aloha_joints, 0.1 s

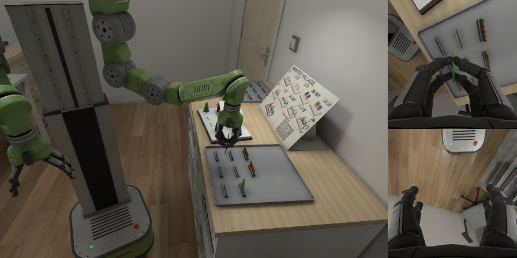R joints -14 -49 90 78 105 165 29, 367 -125 1006, 0 0 -100, 0 100 0, 126, tips 18 -74 147, 18 74 147, -18 74 147, -18 -74 147. L joints 42 -3 65 49 123 144 -55, 420 503 970, 1 -1 -100, 72 70 0, 0, tips 19 7 145, 18 -6 146, -18 -6 145, -18 4 146. Torso joints 774. Base. Camera 982 42 1524, -72 40 -57, 46 89 3
[0.738, -0.046, 1.126, 0.862, 2.151, 2.522, -0.965, 0.00, 0.019, 0.007, 0.145, 0.018, -0.006, 0.146, -0.018, -0.006, 0.145, -0.018, 0.004, 0.146, -0.247, -0.862, 1.565, 1.360, 1.833, 2.876, 0.508, 1.00, 0.018, -0.074, 0.147, 0.018, 0.074, 0.147, -0.018, 0.074, 0.147, -0.018, -0.074, 0.147, 0.774, 0.000, 0.000, 0.000]

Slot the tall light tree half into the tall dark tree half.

[0.798, -0.061, 1.200, 0.801, 2.147, 2.516, -1.190, 0.00, 0.019, -0.017, 0.131, 0.018, 0.028, 0.122, -0.018, 0.026, 0.123, -0.018, -0.029, 0.123, -0.247, -0.861, 1.565, 1.360, 1.832, 2.875, 0.508, 1.00, 0.018, -0.074, 0.147, 0.018, 0.074, 0.147, -0.018, 0.074, 0.147, -0.018, -0.074, 0.147, 0.774, 0.000, 0.000, 0.000]
